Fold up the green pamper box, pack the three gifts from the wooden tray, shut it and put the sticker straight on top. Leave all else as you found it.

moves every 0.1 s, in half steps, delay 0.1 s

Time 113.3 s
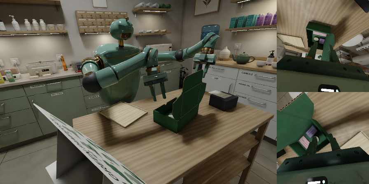C523 R524571395519595476403514482039e452541384 L589556436465588468568500426035e586536515

R481474461539550494500
R497474468544550495497
R504474471545548493500
R510474470543548492500
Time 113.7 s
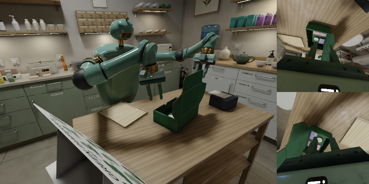C523 R521565386517598499404517524036e443536382 L589556436465588468568500426035e586536515

R512474471542548491500
R513472470542548491500
R513472470542548491500
R511474471540544490497
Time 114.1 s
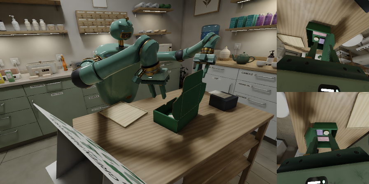C523 R524559379527593523421508560036e443534382 L589556436465588468568500426035e586536515

R507482480525528494500
hold
hold
hold
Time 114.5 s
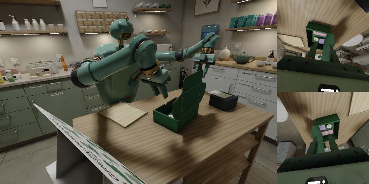C523 R526556376535588532432500574033e443534382 L589556436465588468568500426035e586536515

R499500502500500500500
hold
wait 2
R538514476 L519514462
R569532457 L534534428
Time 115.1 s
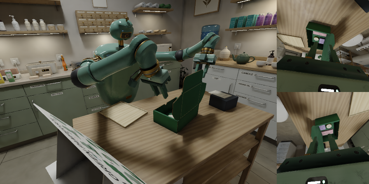C523 R526557376535588532432500574033e442534382 L590556435466588468568500426035e586536515

R564554475 L516556435
R538558506 L490560463
R514532515 L484534488500500497500
hold
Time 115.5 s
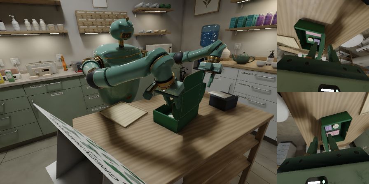C523 R538568372534588533432499573033e456537386 L592567423465588468567500426035e579538502

hold
R500500500500500500466 L500500500500500500465
hold
hold
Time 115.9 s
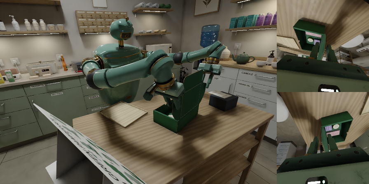C523 R538568373534588532432500573015e456538386 L592567423465588469567500426011e579539502

hold
hold
hold
R495498506498516499500 L496498505500484500500
R490500513498534499500 L490496510498466499500
